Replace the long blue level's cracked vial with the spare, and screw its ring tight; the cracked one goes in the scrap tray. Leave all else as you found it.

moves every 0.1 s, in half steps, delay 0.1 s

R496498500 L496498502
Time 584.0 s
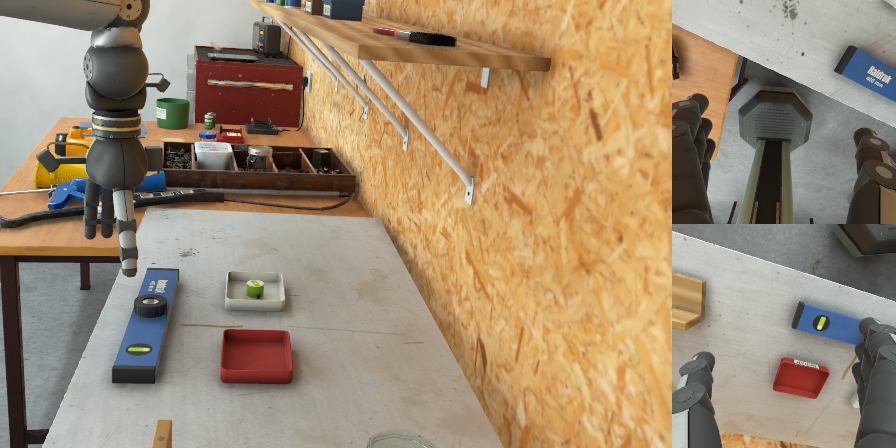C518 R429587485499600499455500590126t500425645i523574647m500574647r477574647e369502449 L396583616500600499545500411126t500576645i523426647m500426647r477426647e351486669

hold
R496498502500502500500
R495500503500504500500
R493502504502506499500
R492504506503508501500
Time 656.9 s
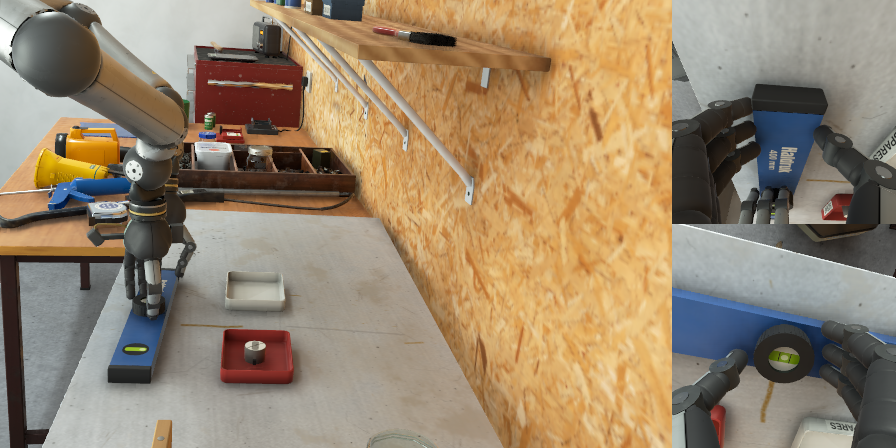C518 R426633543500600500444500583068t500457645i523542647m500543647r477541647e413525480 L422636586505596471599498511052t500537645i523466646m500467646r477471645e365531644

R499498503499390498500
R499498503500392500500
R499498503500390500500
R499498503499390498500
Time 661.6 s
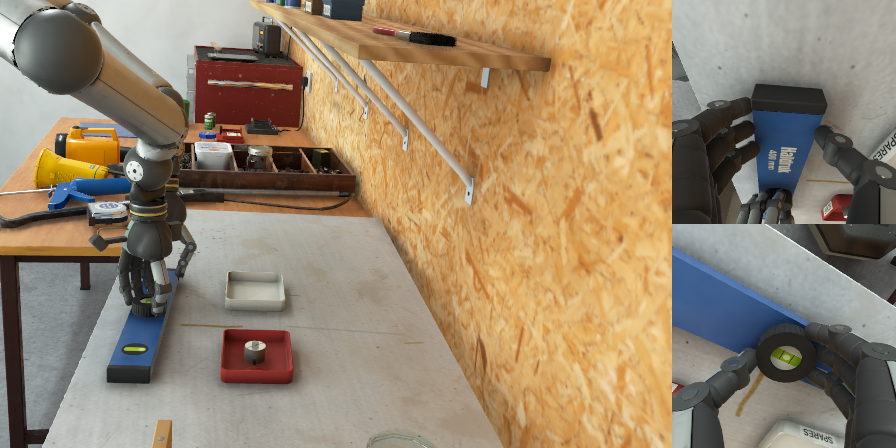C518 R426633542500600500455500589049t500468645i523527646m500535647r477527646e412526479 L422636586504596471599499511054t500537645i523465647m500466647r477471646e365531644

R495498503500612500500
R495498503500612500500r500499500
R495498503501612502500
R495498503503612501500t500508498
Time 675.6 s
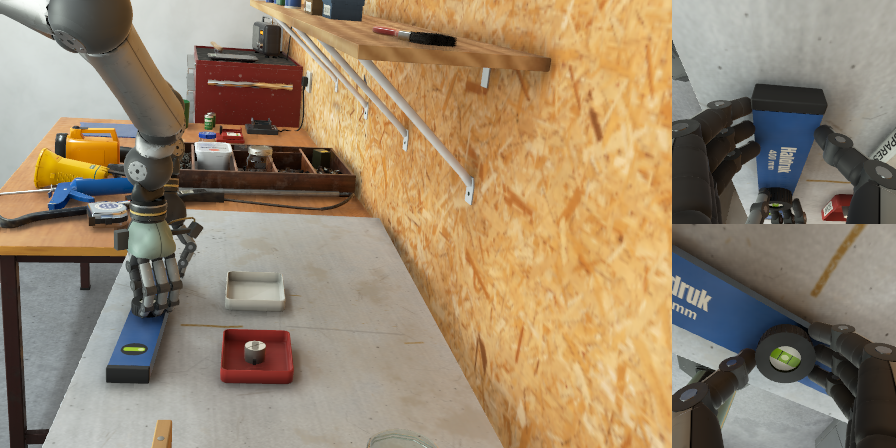C518 R426634543500600500563500423050t500466645i523531646m500534647r477529646e420513487 L422636586504596471599499511054t500537645i523465647m500466647r477471646e365531644

R498500501500508500500t500525492i500489497m500485497r500489497
R500500500500546500500m500484497
R502500499500586500500t500526491i500490498m500477495r500487497
R502500499500606500500
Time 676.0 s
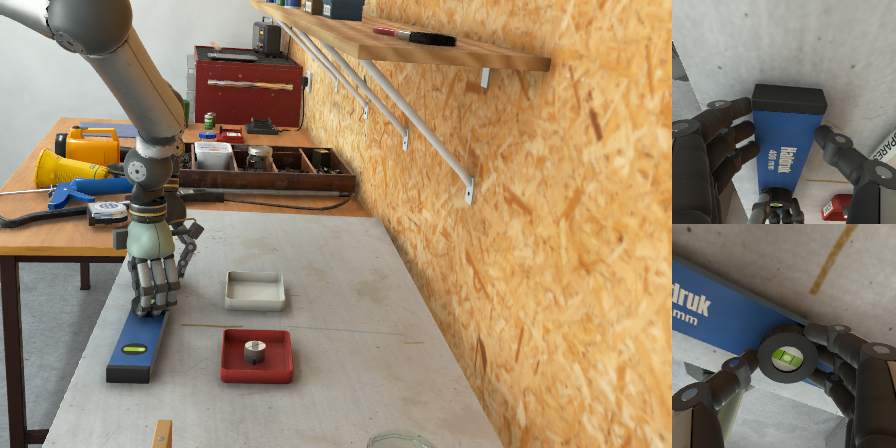C518 R425634543500600500552500414048t500470644i523526645m500535646r477527645e420514487 L422636586504596471599499511054t500537645i523465647m500466647r477471646e365531644

R500500500501610502500t500525492i500492499r500488498e495512494
R500500500501612502500m500479496r500489498
R500500500500612500500
R498502501500610500500t500523493i500493499r500490498
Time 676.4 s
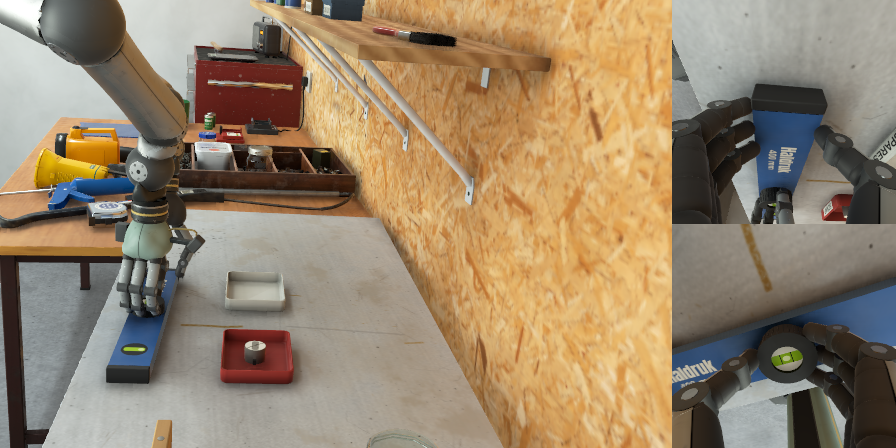C518 R426634543499600500463499407047t500470644i523525645m500535646r477526646e418518485 L422636586504596471599499511054t500537645i523465647m500466647r477471646e365531644

R498502501503602501500i500494499m500480496
R498500501502566499500t500522493r500491498
hold
hold
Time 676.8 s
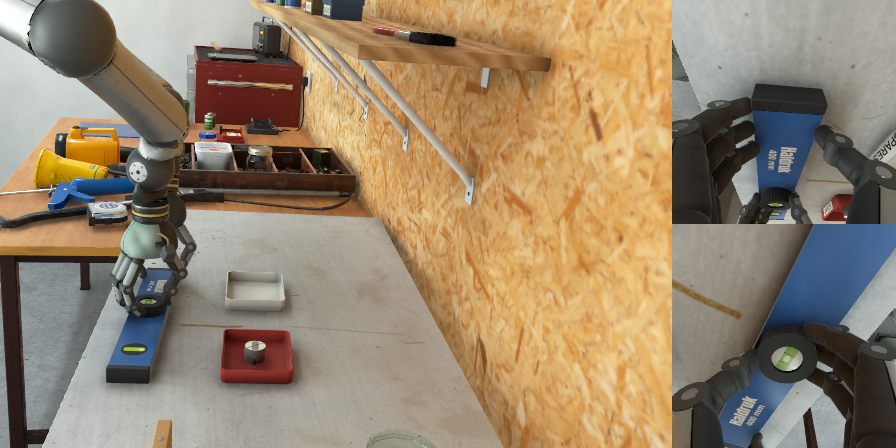C518 R426634543500600500418500443048t500470644i523525645m500535646r477526646e416520483 L422636586504596471599499511054t500537645i523465647m500466647r477471646e365531644

hold
R496502502502542499500t500521494
R496502500502578499500
R496500500503560501500m500481496
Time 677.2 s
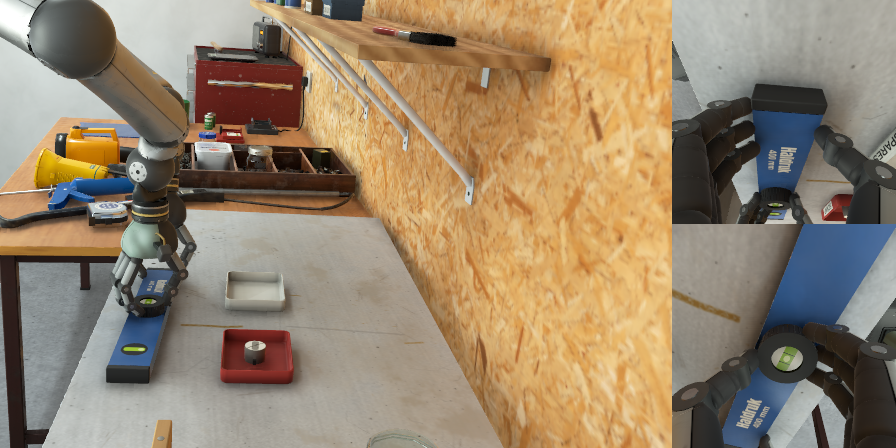C518 R426634543500600500411500454047t500470644i523525645m500535646r477526646e416521483 L422636586504596471599499511054t500537645i523465647m500466647r477471646e365531644

hold
R496502502500504500500i500495499
hold
hold
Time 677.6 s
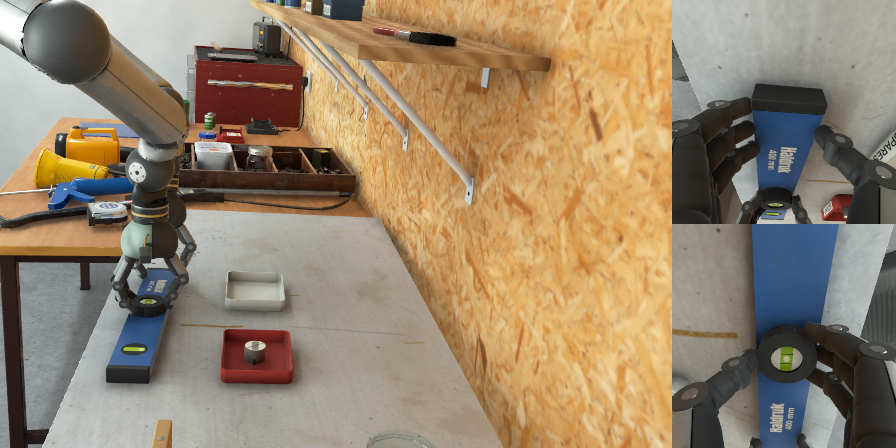C518 R426634543499600500402499479048t500469644i523525645m500534646r477526646e415522482 L422636586504596471599499511054t500537645i523465647m500466647r477471646e365531644

R496500502500540500500e501500502
R496500502500576500500
R497500504502560499500
R497500504502524499500
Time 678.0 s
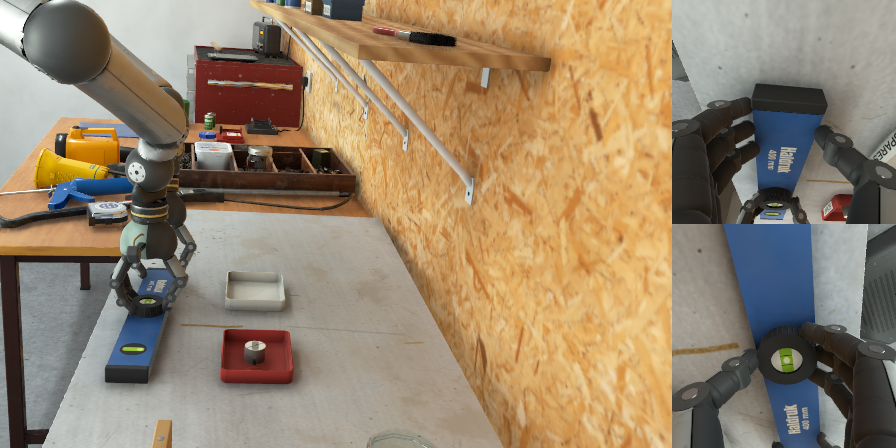C518 R426634542499600500401499511047t500470644i523523645m500534646r477527646e415522481 L422636586504596471599499511054t500537645i523465647m500466647r477471646e365531644

Rt500520494i500499499
hold
Rt500515496i500499500m500486498r500492498 Lt500496500i500503499
R500500504500508500500t500505499i500499500m500495499r500497499 Lt500499500i500501500m500501500
R500500504500510500500t500499500i500499500m500501500r500501500 Lt500501500i500499500m500499500r500499500
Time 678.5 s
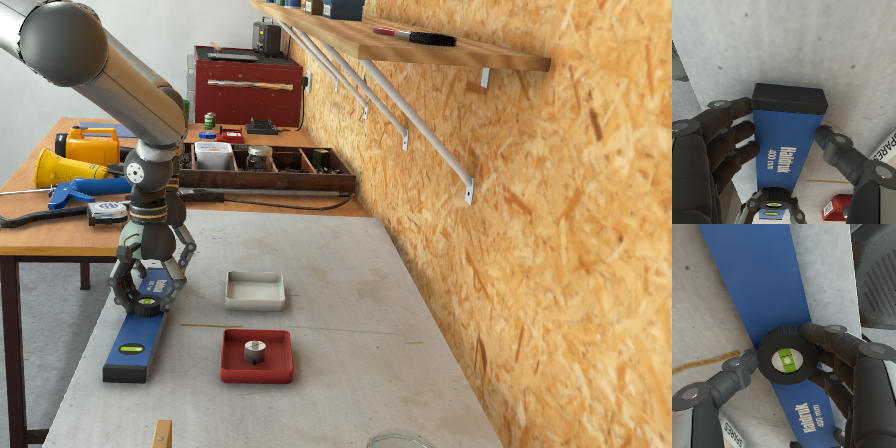C518 R426634542500600500401499515047t500470644i523524645m500535647r477527646e414523481 L422636586504596471599499511054t500537645i523465647m500466647r477470646e365531644

R500500504500510500500i500501500
R501498506501510497500t500499500 Lt500501500i500499500m500499500r500498500
R500498504501510497500i500502500m500501500r500501500 Li500499500m500499500r500498500
R500498504500508500500t500497500i500504500m500502500r500502500 Lt500502500i500497500m500497500r500495500
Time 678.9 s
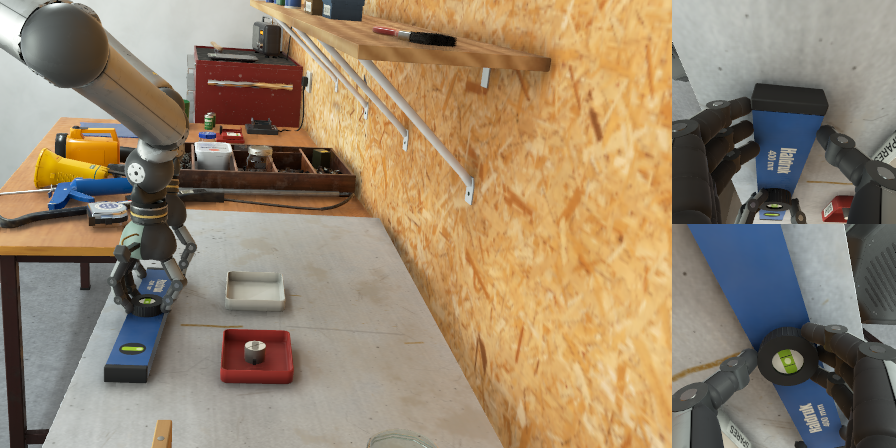C518 R426634542500600500402500521051t500468644i523524645m500537647r477529646e414523481 L422636586504596471599499511058t500540645i523464647m500464647r477470646e365531644

R497498504500506500500t500493500i500511501m500507500r500509500 Lt500506500i500493500m500493500r500488501
R497498504500506500500t500490500i500518501m500510500r500512500 Lt500511500i500491500m500491500r500481501
R498494501500504500500t500488500i500520501m500511500r500513500 L498494501t500513500i500489500m500489500r500483500
R498486501t500488500m500511500r500511500 L497488504t500512500i500489500m500489500r500487500
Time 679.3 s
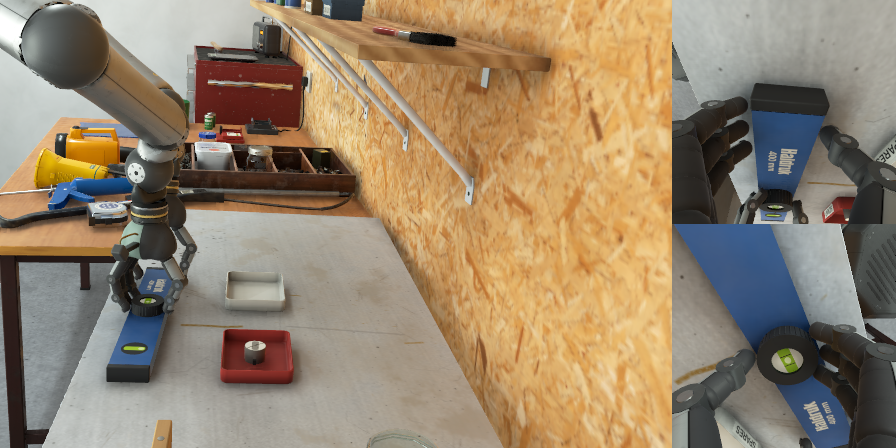C518 R426634543499600500404499527066t500461645i523538646m500544647r477539647e414523481 L422637586503596471599500511072t500547645i523456647m500457647r477456647e365531644

R497472499t500487500i500511500m500510500r500511500 L497474508t500510500i500489500m500489500r500491500
R496458500t500490500i500508500m500508500r500509500 L495458512t500505500i500493500
R489440496i500505500m500504500 L496440520
R483428493m500501500 L495428522
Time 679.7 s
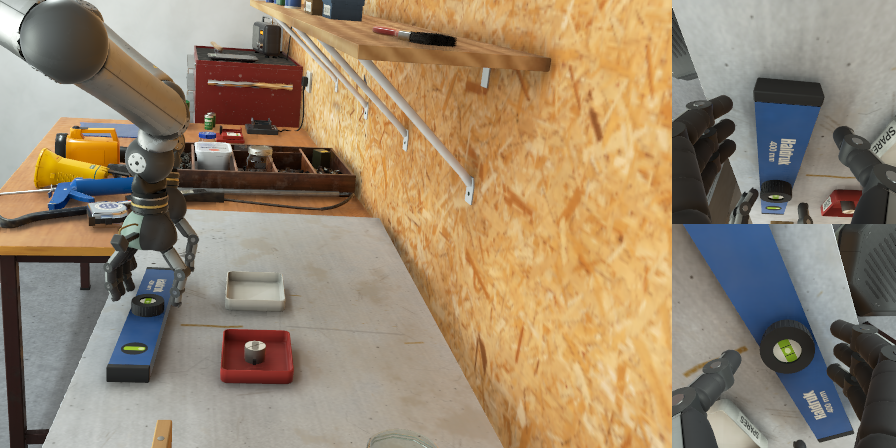C518 R426629543500600500404500527088t500449645i523551646m500555647r477550647e414521480 L421632587504596471599500511093t500556645i523445647m500446647r477445647e365528647

R479426490m500499500 L494426523
R474430488m500498500 L493428521
R474442488m500497500 L495442518
R478456491 L498452514
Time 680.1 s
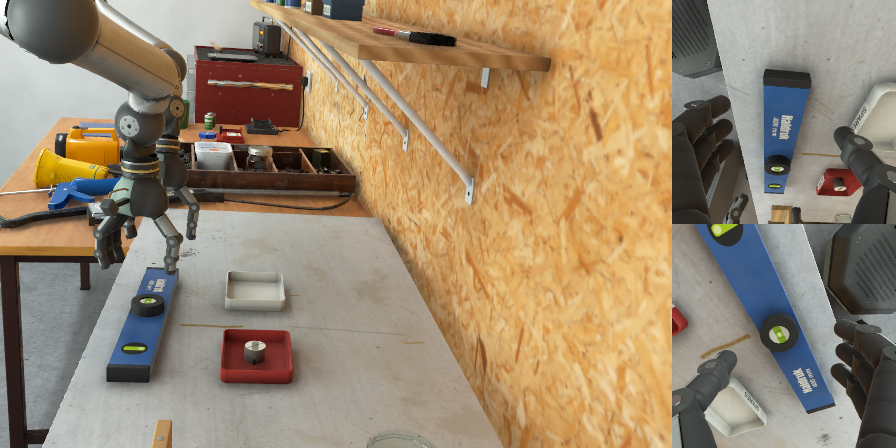C518 R422614541500600501404500527091t500446645i523553646m500555647r477552647e413514474 L421617592504596471599499511094t500557645i523445647m500445647r477445647e364520657

R487478495 L495474509
R495492498
hold
hold
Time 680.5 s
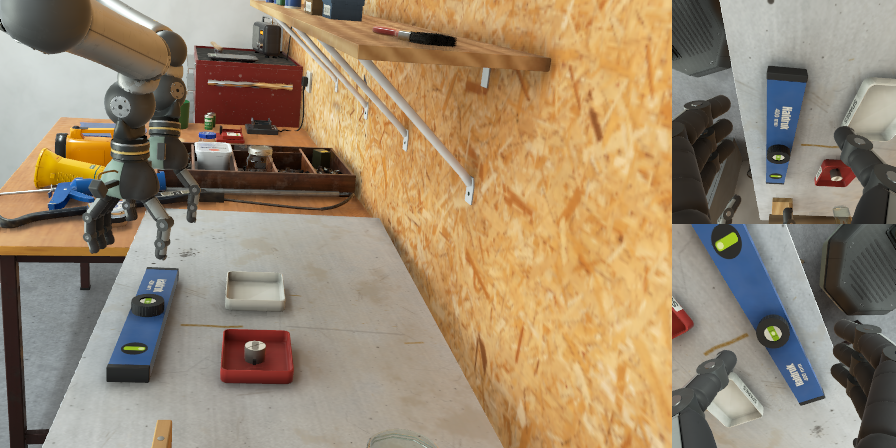C518 R419608539500600500404499527090t500446645i523553646m500553647r477553647e412512472 L421610594504596471599500511094t500557645i523445647m500445647r477445647e364517659

hold
hold
hold
R496498502 L498498501
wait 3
R496498500
hold
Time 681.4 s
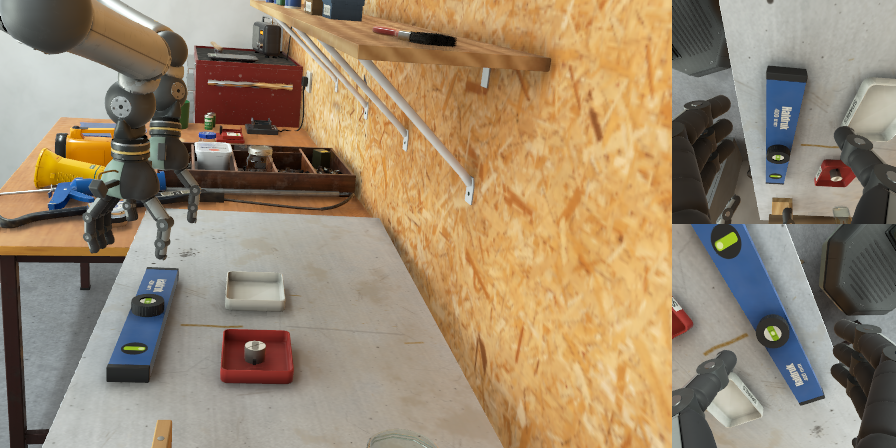C518 R419608539499600500404499527090t500446645i523553646m500553647r477553647e412512472 L421610593503596471599500511094t500557645i523445647m500445647r477445647e364517659

hold
hold
hold
hold
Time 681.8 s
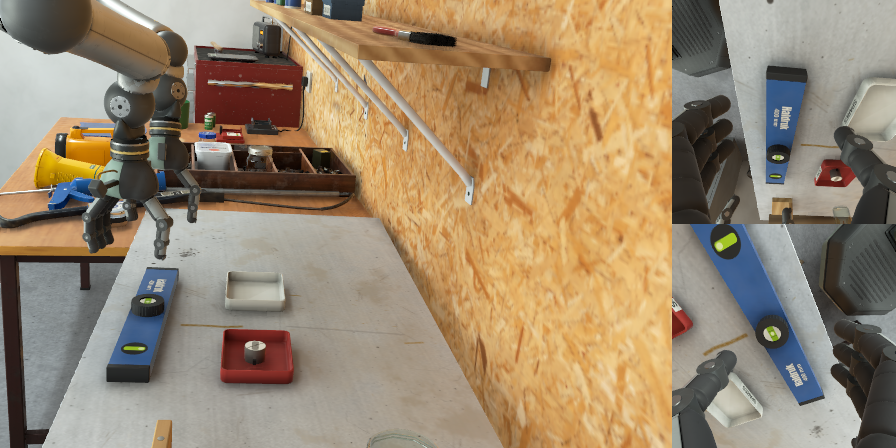C518 R419608539499600500404499527090t500446645i523553646m500553647r477553647e412512472 L421610593504596471599500511094t500557645i523445647m500445647r477445647e364517659

hold
hold
hold
hold
